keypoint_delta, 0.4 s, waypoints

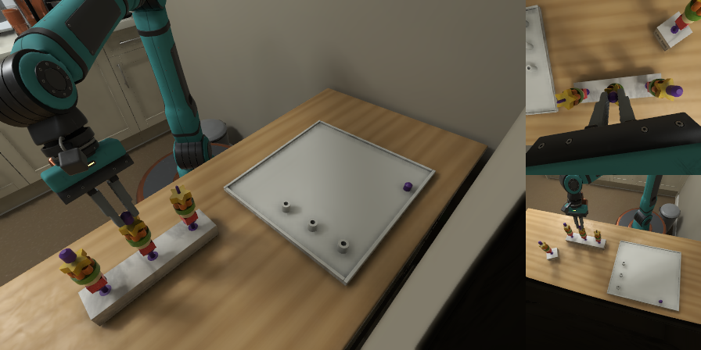R -261 364 292, 26 94 -22, -64 0 -77, 17. Camera 540, -4 70 72, 100 6 0

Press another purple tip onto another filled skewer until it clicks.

R500498501490501487511501512
